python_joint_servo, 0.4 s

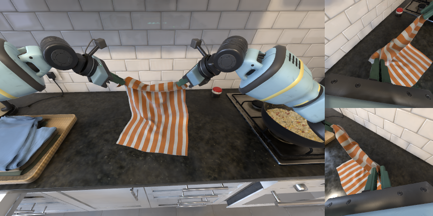R joints 99 36 -66 101 72 -67 9, 583 -78 1160, 52 49 -69, 77 -62 14, 10. L joints 113 51 -85 101 91 -54 -11, 587 172 1161, 52 -50 -69, -82 -52 -23, 3. Torso joints 481. Base. Head 0 42. Camera 144 0 1410, 74 0 -67, 0 -100 0
right.servo_j([1.729, 0.627, -1.159, 1.762, 1.262, -1.165, 0.162])
right.gripper.move(0.010)
left.servo_j([1.968, 0.889, -1.480, 1.759, 1.581, -0.935, -0.193])
left.gripper.move(0.003)
torso.move(0.481)
base.move(0.000, 0.000, 0.000)
head.move(0.001, 0.732)

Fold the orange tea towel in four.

right.servo_j([1.715, 0.578, -1.192, 1.622, 1.280, -1.126, 0.077])
right.gripper.move(0.005)
left.servo_j([1.923, 0.814, -1.487, 1.617, 1.601, -0.930, -0.273])
left.gripper.move(0.000)
